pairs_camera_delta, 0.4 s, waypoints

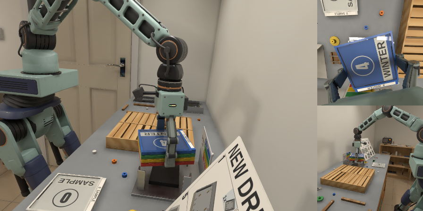R 16 131 552, -7 95 29, -17 -30 94, 128. Base. Camera 1178, 7 -95 -29

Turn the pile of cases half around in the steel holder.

position x=+4 y=+0 z=-1 rotation rx=+3.0 ry=-41.5 rz=-12.8 grip=-11 | base forward=+0 left=+0 turn_left=+0.0
